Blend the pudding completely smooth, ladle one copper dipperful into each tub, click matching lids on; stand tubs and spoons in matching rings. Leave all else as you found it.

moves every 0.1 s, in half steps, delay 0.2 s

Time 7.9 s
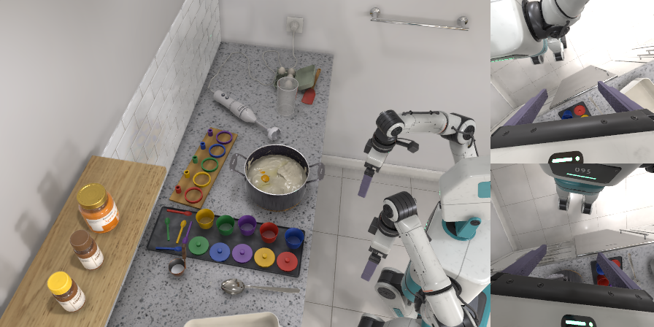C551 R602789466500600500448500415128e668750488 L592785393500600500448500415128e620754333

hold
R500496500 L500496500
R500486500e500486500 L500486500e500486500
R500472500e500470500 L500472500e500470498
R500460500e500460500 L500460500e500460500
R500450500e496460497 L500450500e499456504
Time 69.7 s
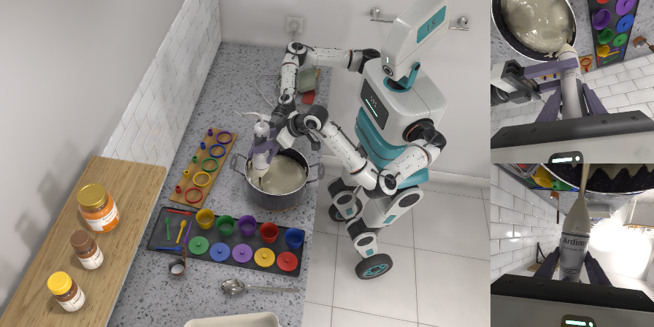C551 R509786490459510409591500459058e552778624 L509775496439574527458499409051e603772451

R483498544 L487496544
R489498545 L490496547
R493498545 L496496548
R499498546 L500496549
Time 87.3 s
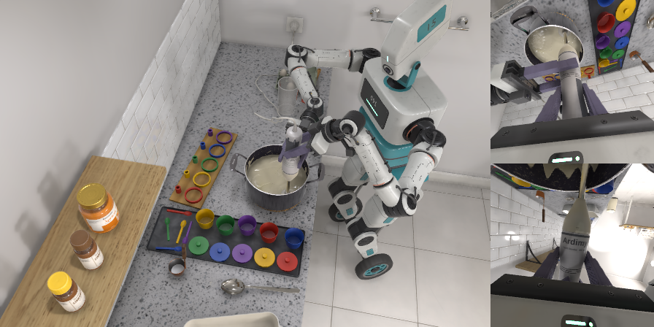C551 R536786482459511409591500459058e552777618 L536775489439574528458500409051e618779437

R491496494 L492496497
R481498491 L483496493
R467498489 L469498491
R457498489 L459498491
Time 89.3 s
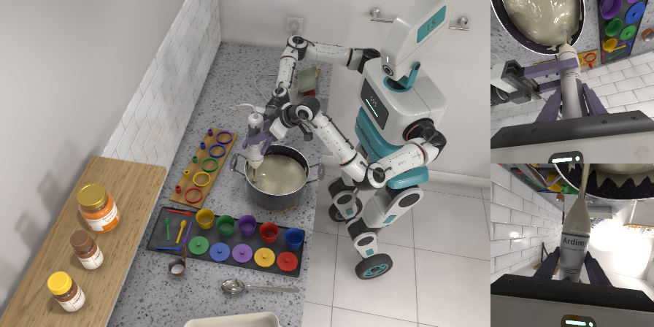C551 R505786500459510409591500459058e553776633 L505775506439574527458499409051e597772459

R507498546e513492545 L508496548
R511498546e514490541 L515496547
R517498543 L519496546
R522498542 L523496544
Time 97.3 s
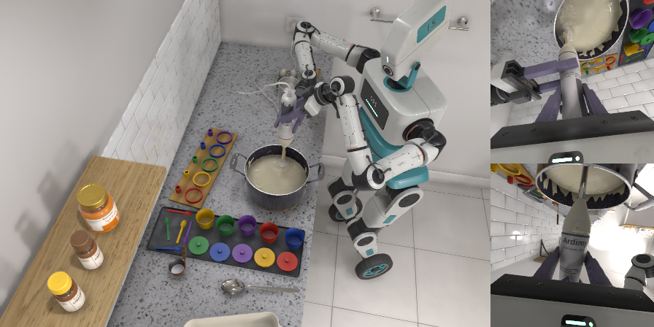C551 R537786522459510409591500459058e563777659 L537775529439574528458499409051e598774457

R511500494 L513498494
R504500499 L506498499
hold
hold
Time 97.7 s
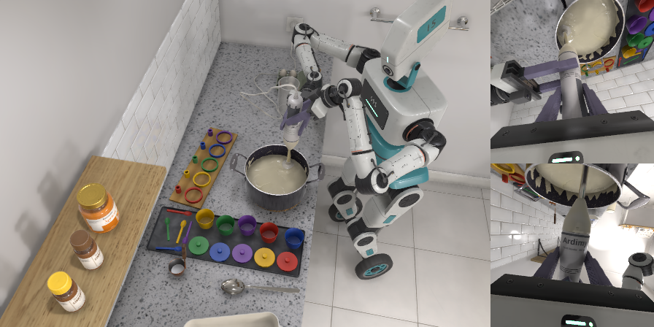C551 R540786520459510409591500459058e562778657 L540775527439574527458499409051e600774455

R501500482 L501498484502500498515
R500500464 L502498466
R504498452e476494446 L506498452
R508498451e478490446 L510496453
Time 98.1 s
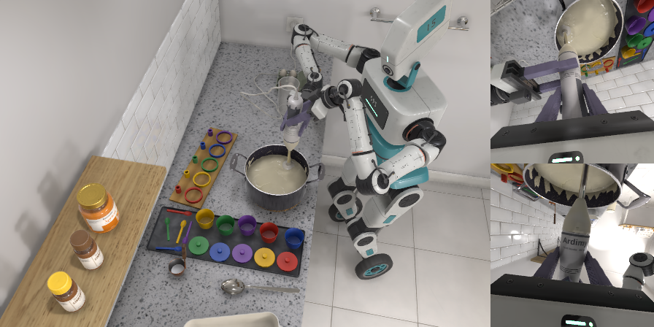C551 R540786517459510409591500459058e560778653 L540775523439574528458499409051e601775452

R513498456 L515498458
R518492462 L515502460
R514492464 L511500459
R508494461 L507500459
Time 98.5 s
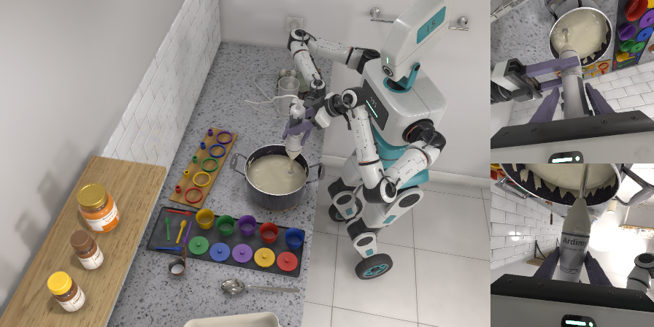C551 R542787507458511410591500458058e556777642 L542775514439574528458500409066e606778447

R502494460 L502502460
R496496461 L497502459
R492496462e494494463 L490500462
R488496464 L486500463
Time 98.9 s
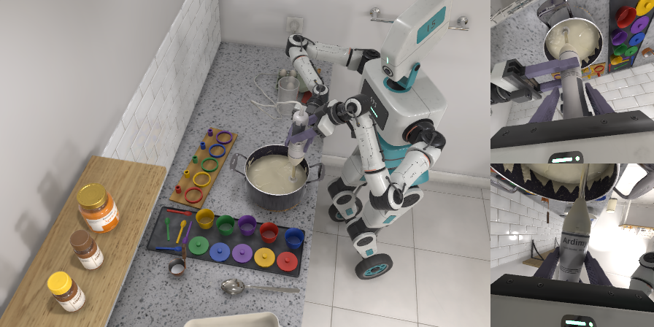C551 R543786498459511410591500458058e553777633 L543775505439574528458500409066e611780442

R481496467 L481500467
R477496470 L477498468
R472496475 L472498473
R469496479 L469500477
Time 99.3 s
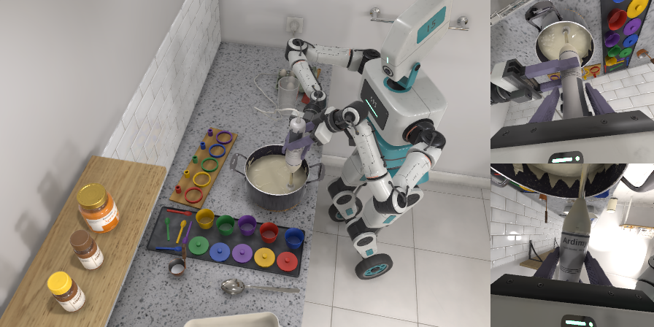C551 R539786491459511410591500458058e552776626 L538775498439574528458500409066e612781441

R466496482 L464500482
R464496486 L462500486e493492507
R461496492 L463500492
R462494498e500494500 L462498498
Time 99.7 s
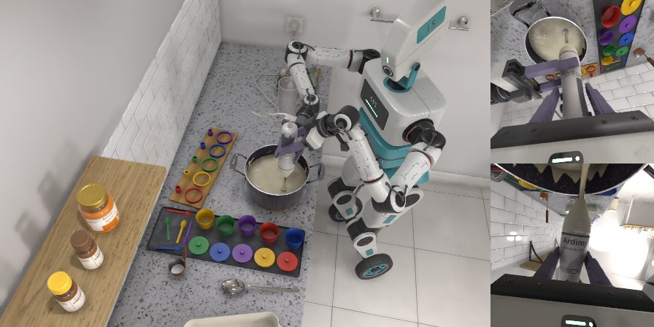C551 R531786486459511410591500458058e552777622 L531775493440574528458500409066e611780442

R461494504e500494502 L461498504
R462496510e501494508 L462498508
R463500514e502494514 L464500512
R465496519 L465498517
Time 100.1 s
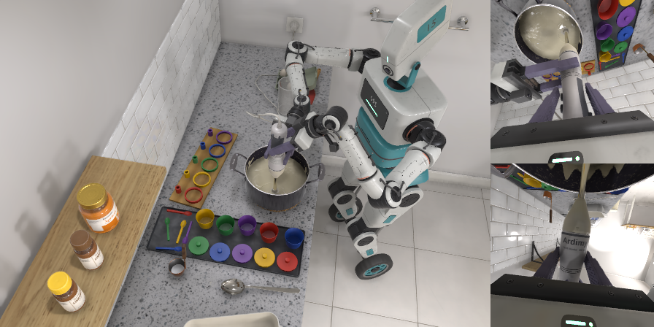C551 R522786487459511409591500459058e552776623 L522775494440574528458500409066e607778446

R468494525 L468498523
R471496528500502502500 L471498528
R475496530 L475498530
R478496533 L480498533
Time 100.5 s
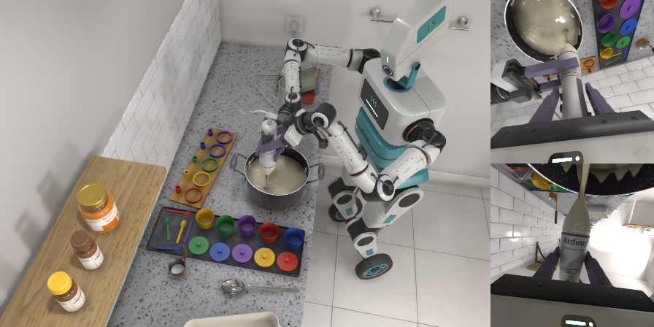C551 R515786492458510410591500458058e552776627 L515775498440574528458500409066e602776451

R484496538 L486500538
R492498539 L490500539
R496498540 L496498540
R499498540 L499498540
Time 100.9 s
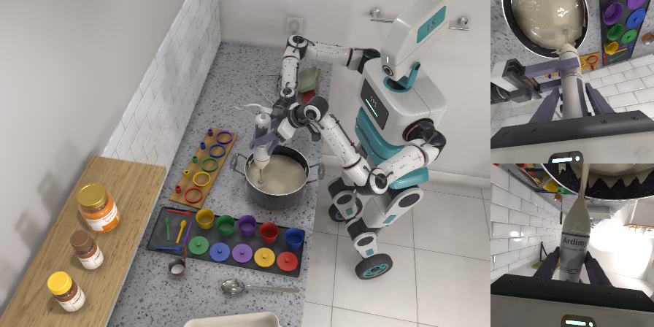C551 R511786500458510410591500458058e554776634 L511775506439574528458500409066e598775456

R506496539 L505498541
R512496538 L512498538
R516496537 L518500537
R521496534 L521500534
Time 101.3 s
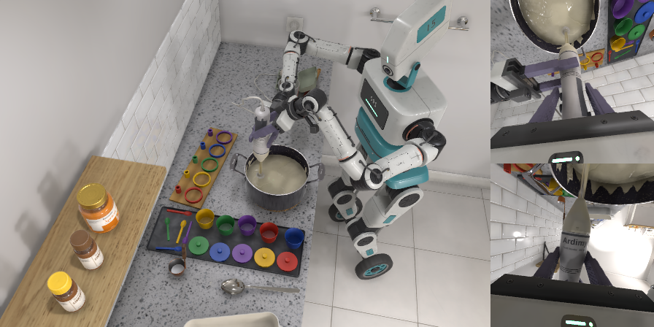C551 R512786508458510410591500458058e556776643 L512775515439574528458500409066e596775460

R525496530 L525500532
R530496527 L530500529
R535496524e514488529 L535500524
R537496520e512490524 L538498518
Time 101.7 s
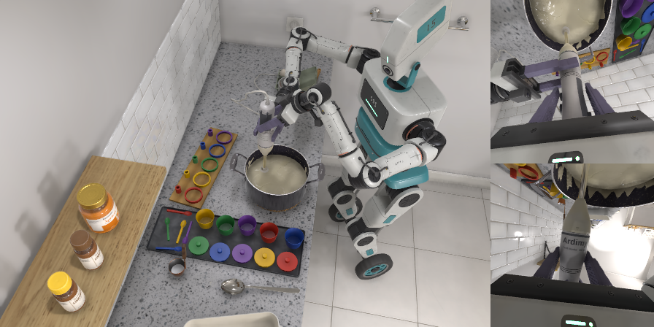C551 R517786515458510410591500458058e559777650 L517775522439574528458500409066e595775461

R539496512 L538498514
R539498508 L539500510
R542498503 L540500502
R541498499 L541498499
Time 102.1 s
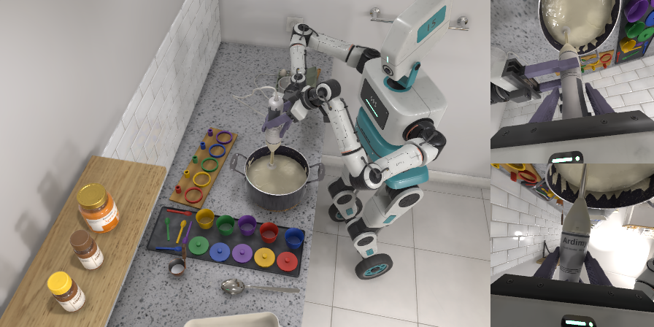C551 R525786518458510410591501458058e561776654 L525775525439574528458500409066e596775459

R540496492 L542498493
R538496488 L538500488
R531496487 L530500489
R522498489 L522500489
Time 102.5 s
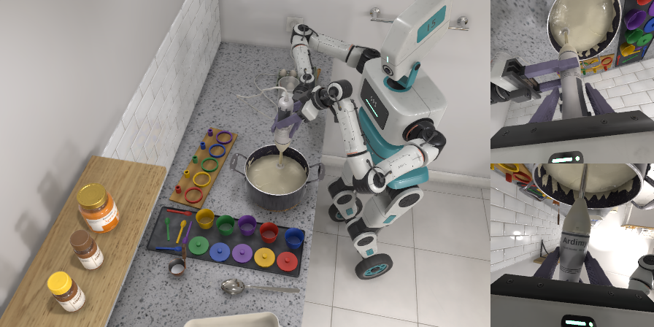C551 R534786517458510410591501458058e560777653 L534775524439574528458500409066e599776455

R511498494
hold
R500496500 L500500500
hold
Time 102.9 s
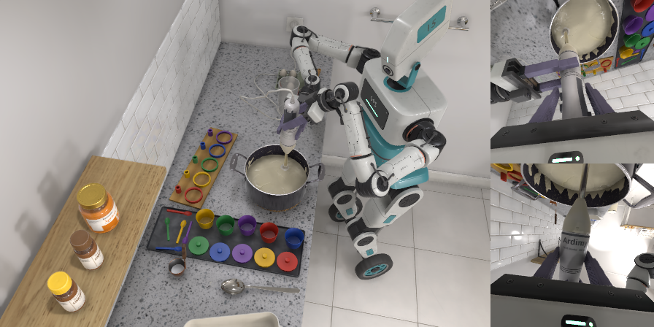C551 R537786516458510410591500458058e559777651 L536775522439574528458500409066e600777454

R502496500 L502500498
R507496495 L507500495
R514496488 L514500490
R522498479 L522498479
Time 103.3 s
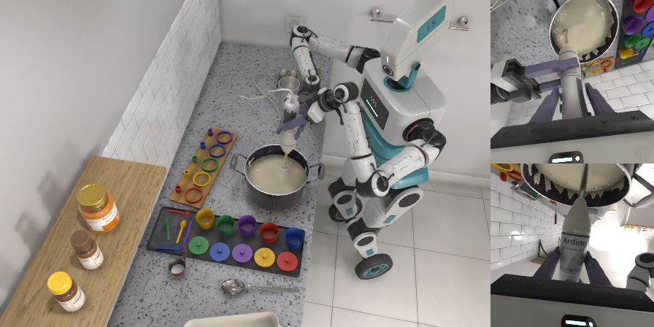C551 R537786515458510410591500458058e559777651 L537775522439574528458500409066e600777453

R527498472e487496466 L525498472
R524496465e486492461 L524500465
R520496463 L518500464
R512496461 L512500461
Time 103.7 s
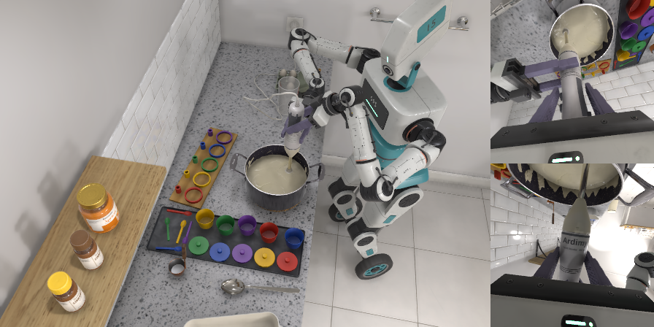C551 R542786509458510410591501458058e556776644 L541775516439574528458500409066e604778448

R506496461 L508500461
R502496462 L502500460
R496496461 L496500461
R490496462e494496465 L490498462
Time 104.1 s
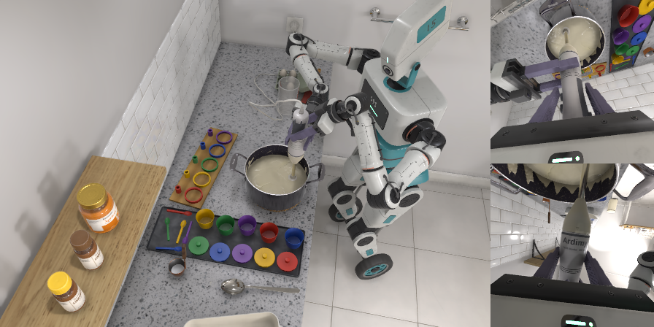C551 R543786501458511410591500458058e554777634 L543775507439574528458500409066e609780444

R485498465e495496467 L486498463
R481496469e497498471 L481500467
R479496470 L477500470
R472496473 L472500473
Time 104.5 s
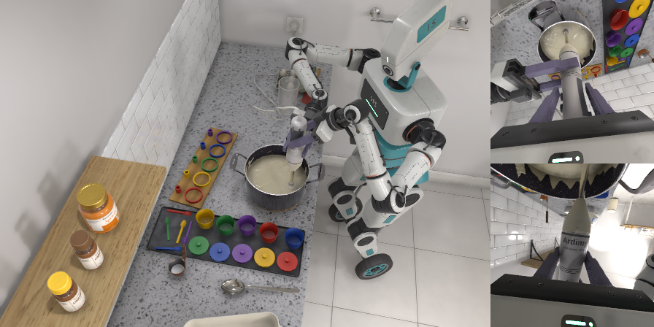C551 R540786493458511410591500458058e552776627 L540775499439574528458500409066e612781441

R467496476 L467498476
R466496482 L464500482
R463496488 L464500486
R463496492 L463498492
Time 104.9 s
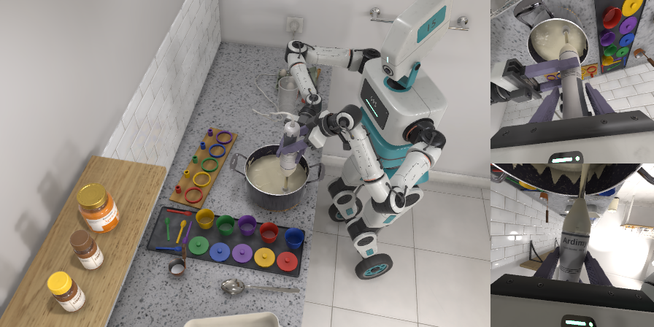C551 R533786487458511410591500458058e552777623 L533775494440574528458500409066e611781442

R462496498 L462498496
R461496504e501490504 L461498504
R460496510 L462498508
R463494514 L463500514
